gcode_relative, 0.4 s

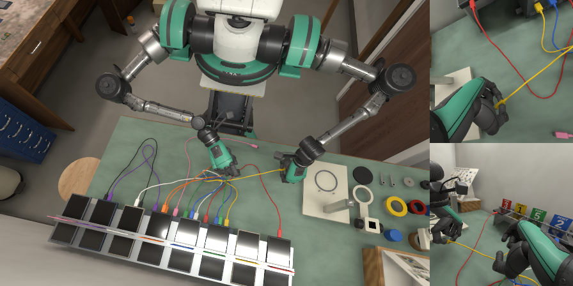R 409 84 138, 8 58 -81, 88 34 33, 12, tips 18 28 106, 18 66 108, 6 43 75, -10 40 66, -21 39 60. L 349 261 60, -44 -24 -86, -83 -24 50, 0, tips 19 -37 106, 20 -53 108, 6 -45 63, -10 -43 56, -22 -41 51. Base. Camera 671 56 909, -41 -9 -91, -20 98 0

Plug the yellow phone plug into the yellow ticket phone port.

T1 G91 G1 X-7.4 Y39.2 Z-28.5 A4.2 B0.6 C-2.6 S11.4
